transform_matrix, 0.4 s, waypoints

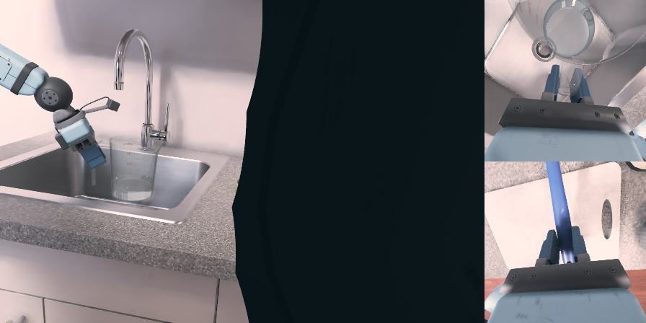R 752 75 988, 33 35 -88, 72 -69 0, 24. L 435 594 956, 48 -12 -87, -25 -97 0, 22. Camera 207 -271 1234, 59 76 -29, 80 -59 10
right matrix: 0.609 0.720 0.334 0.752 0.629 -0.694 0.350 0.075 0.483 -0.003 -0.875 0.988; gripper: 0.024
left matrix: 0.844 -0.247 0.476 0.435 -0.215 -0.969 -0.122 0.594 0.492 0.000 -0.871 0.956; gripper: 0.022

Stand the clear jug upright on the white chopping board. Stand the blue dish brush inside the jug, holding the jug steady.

right matrix: 0.691 0.645 0.325 0.750 0.551 -0.762 0.341 0.075 0.468 -0.056 -0.882 1.028; gripper: 0.000
left matrix: 0.828 -0.291 0.479 0.450 -0.251 -0.957 -0.147 0.568 0.501 0.001 -0.865 0.984; gripper: 0.000
